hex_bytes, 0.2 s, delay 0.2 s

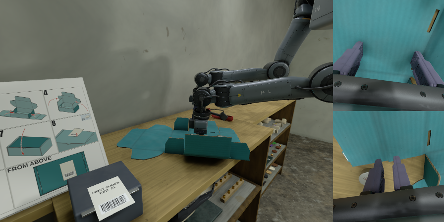R 157 291 902, -13 99 -2, -21 -5 -98, 20. L 132 334 633, -3 100 1, -21 0 -98, 89. Base. Camera 349, 0 28 96, 100 1 0

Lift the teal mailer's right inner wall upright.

8C170C8D77E98288025BB8008008008008008000AA800800800
